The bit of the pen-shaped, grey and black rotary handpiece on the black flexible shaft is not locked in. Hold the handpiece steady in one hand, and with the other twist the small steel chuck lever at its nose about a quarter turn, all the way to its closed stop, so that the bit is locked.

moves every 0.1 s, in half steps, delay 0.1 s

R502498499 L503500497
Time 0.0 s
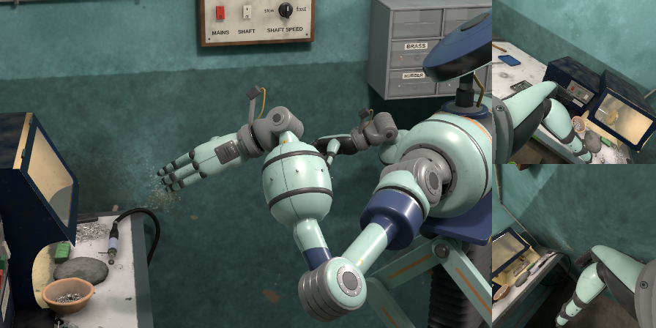C524 R541714729435549442440513579096t515488623i521606624m504606625r487607622e640750753 L473662617445553565572489569096t515512623i521394624m504394625r487393622e541692546

Rt507504501i500503499m500501500
Rt537527501i501509496m500509499r500504499
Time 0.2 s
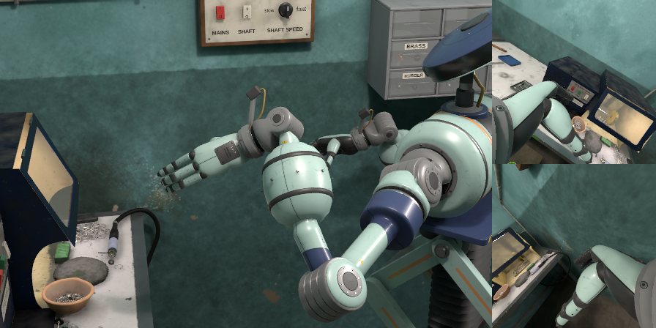C524 R541714729435549442440513579096t517489623i521606624m504606625r487607622e640750753 L473662617445553565572489569096t515512623i521394624m504394625r487393622e541692545

Rt557557487i503525486m500522495r499513495
Rt548581466i505530479m500538483r497528485
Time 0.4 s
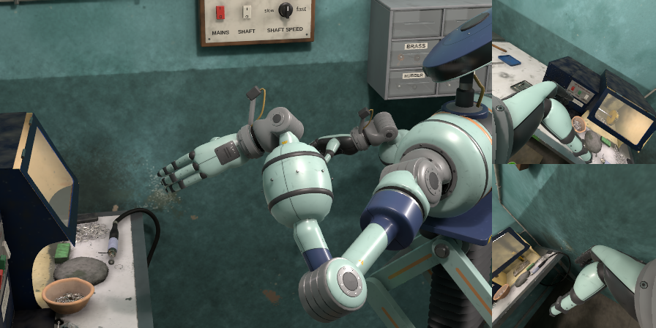C524 R541714729435549442440513579088t554514623i522616620m504618624r487612620e640750753 L473662617445553565572489569096t515512623i521394624m504394625r487393622e541692545

Rt508585454i504527478m500534480r496530480
Rt485558465i503515485m501520484r496520485
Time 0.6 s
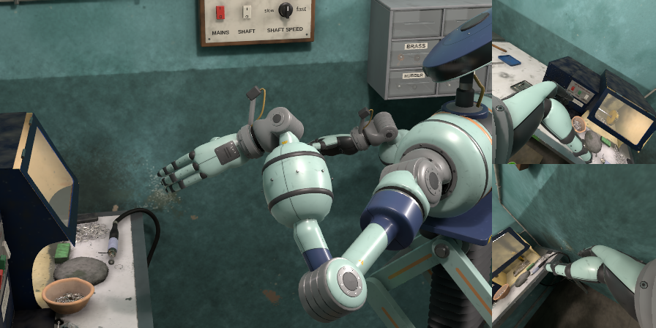C524 R541714729435549442440513579052t579573592i525635606m504645610r485634608e640750753 L473662617445553565572489569096t515512623i521394624m504394625r487393622e541692545

Rt480528483i501505495m501508492r498509492
Rt488509496i499499501m500501499
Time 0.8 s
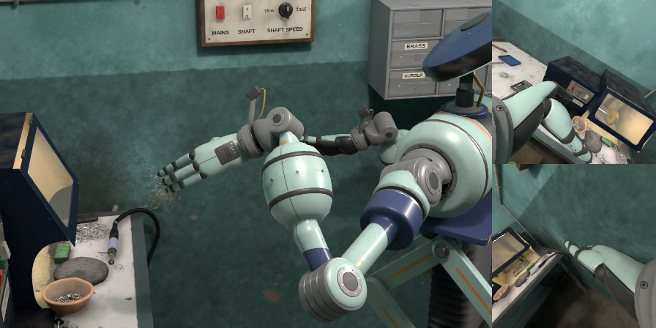C524 R541714729435549442440513579032t563599577i526640602m505652604r483643600e640750753 L473662617445553565572489569096t515512623i521394624m504394625r487393622e541692545

Rt496494506i493476518m499479515r500489509
Rt493479512i491442526m499425519r503445521
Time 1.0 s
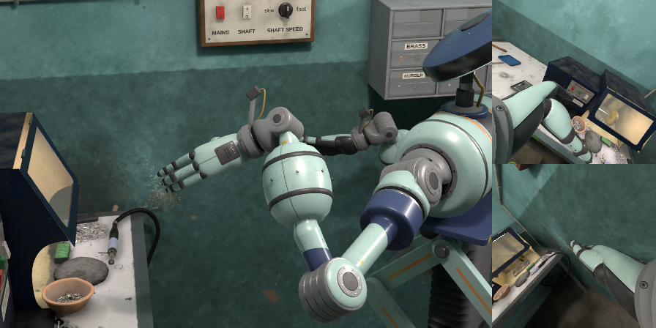C524 R541714729435549442440513579024t558600578i523632609m504646609r483640603e640750753 L473662617445553565572489569096t515512623i521394624m504394625r487393622e541692545

Rt483465510i493423518m501400483r506408496
Rt471457500i498442504m503424454r507417456
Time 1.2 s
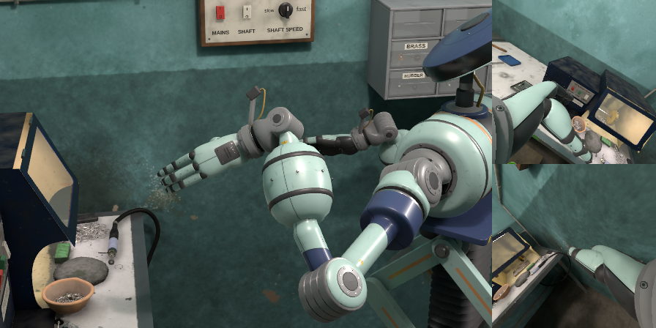C524 R541714729435549442440513579000t553587587i518595627m503597625r485604620e640750753 L473662617445553565572489569096t515512623i521394624m504394625r487393622e541692545

Rt473464495i500473497m502470456r504458449
Rt483479494
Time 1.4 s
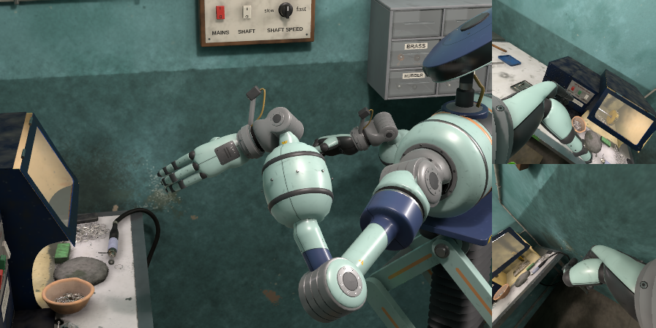C524 R541714729435549442440513579000t531554586i517552626m506544580r490540576e640750753 L473662617445553565572489569096t515512623i521394624m504394625r487393622e541692545

Rt491490496i500496499m500499494
Rr500500497
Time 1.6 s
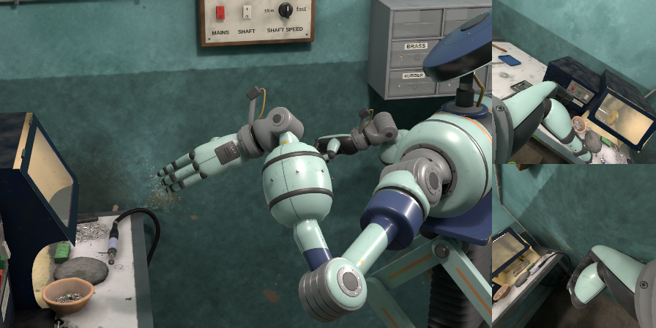C524 R541714729435549442440513579000t523545583i517551625m506544575r490540568e640750753 L473662617445553565572489569096t515512623i521394624m504394625r487393622e541692545

Rt497499498
Rt499500498 Le483494511
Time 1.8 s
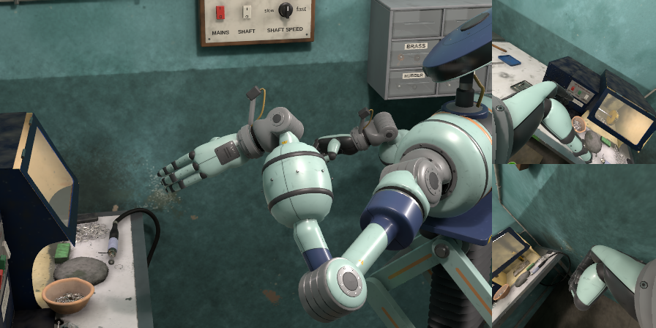C524 R541714729435549442440513579000t522544582i517549625m506543574r490540567e640750753 L473662617445553565572489569096t515512623i521394624m504394625r487393622e541692545

Ri500499500 L502498499
Le479502514
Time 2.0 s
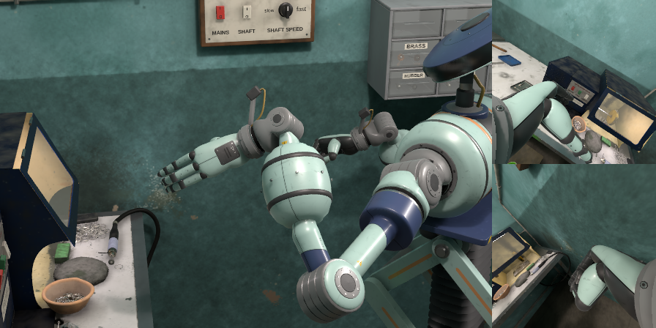C524 R541714729435549442440513579000t521544580i517548625m506543574r490540566e640750753 L473662617445553565572489569096t515512623i521394624m504394625r487393622e540693547

Le478502517
Le481502514
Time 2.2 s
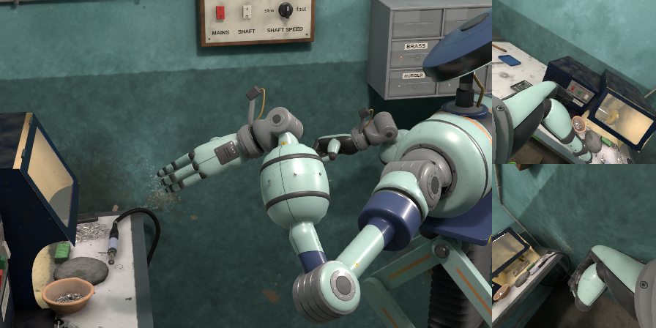C524 R541714729435549442440513579000t521544580i517548624m506543574r490540566e640750753 L473662617445553565571489569096t515512623i521394624m504394625r487393622e538695549

Le483498513
Le482500516
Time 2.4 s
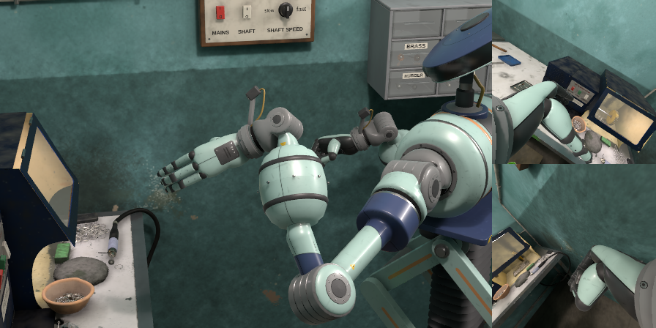C524 R541714729435549442440513579000t521544580i517548624m506543574r490540566e640750753 L473662617445553565571489569096t515512623i521394624m504394625r487393622e536697550

Le482502516
L504498499e480504518
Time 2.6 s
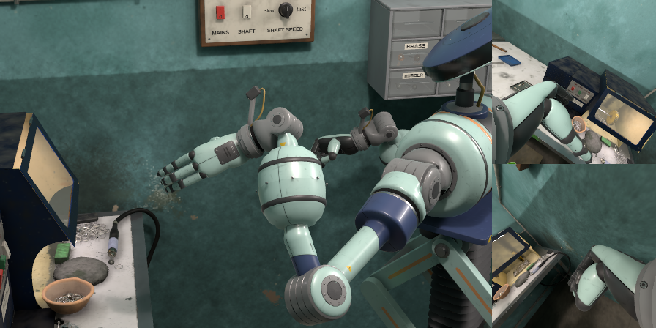C524 R541714729435549442440513579000t521544580i517548624m506543574r490540566e640750753 L473662617445553565571489569096t515512623i521394624m504394625r487393622e534699552

Le479508521
L502498499e478508523
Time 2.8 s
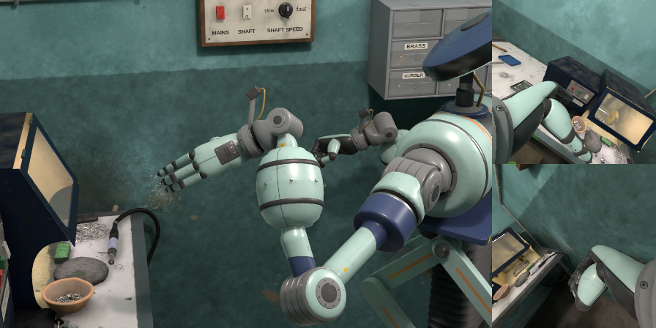C524 R541714729435549442440513579000t521544580i517548625m506543574r490540566e640750753 L473662617445553565571489569096t515512623i521394624m504394625r487393622e532701555

Le478510523
Le478512525
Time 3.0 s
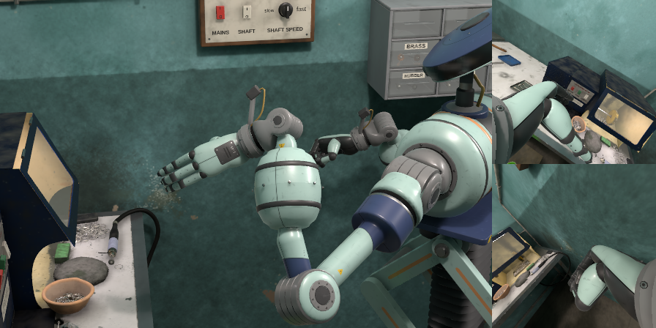C524 R541714729435549442440513579000t521544580i517548625m506543574r490540566e640750753 L472662617445553565571490569096t515512623i521394624m504394625r487393622e530703558

Le479512527
L504498499e476514532
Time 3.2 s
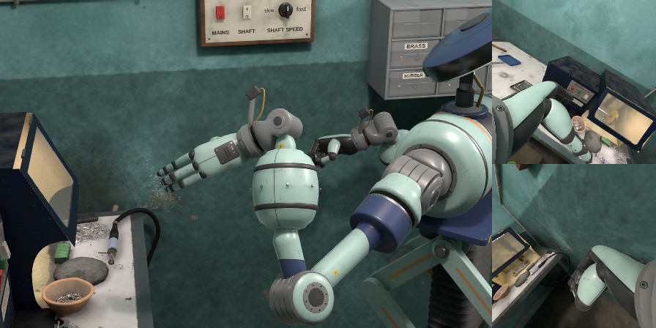C524 R541714729435549442440513579000t521544580i517548625m506543574r490540566e640750753 L472662617445553565571490569096t515512623i521394624m504394625r487393622e528705561

Le475516536
L499506511496502501500t500497501i500503501m500504500r500504500
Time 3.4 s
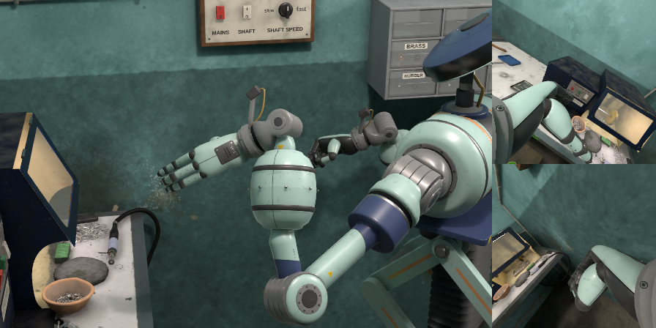C524 R541714729435549442440513579000t521544580i517548625m506543574r490540566e640750753 L473662617445553565571490569096t515512623i521394624m504394625r487393622e525708565

L494520529490506503500t500493501i500507501m500507500r500507500e505492490
L487534548483508505500t500490501i500510501m500510500r500510500e512480476
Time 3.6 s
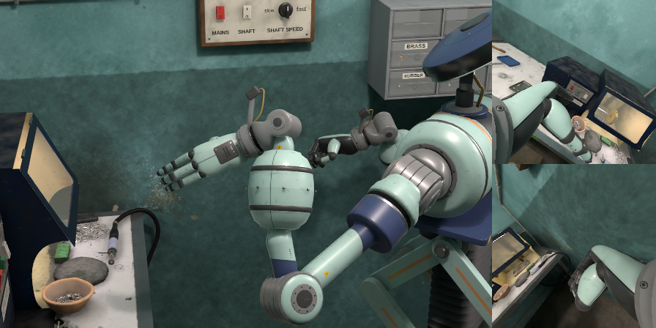C524 R541714729435549442440513579000t521544580i517548625m506543574r490540566e640750753 L471664620446555564573493568095t515509624i521398625m504398625r488397622e525707565

L482544566475510507500t500490500i500510500m500510500r500510500e503470480
L478552575471510508500t500490500i500509500m500511500r500510500e494460487
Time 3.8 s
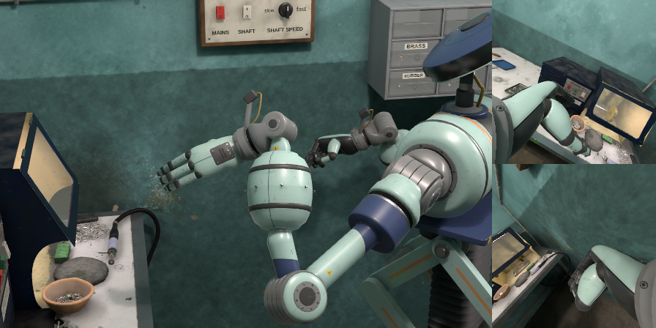C524 R542714729435549442440513579000t521544580i517548625m506543574r490540566e640750753 L469669627447560560575501566081t515501624i521406626m504405625r488404622e526705563

L478554575473510508500t500490500i500510500m500511500r500510500e485460498
L480554575473510508500t500489500i500510500m500511500r500511500e469484530
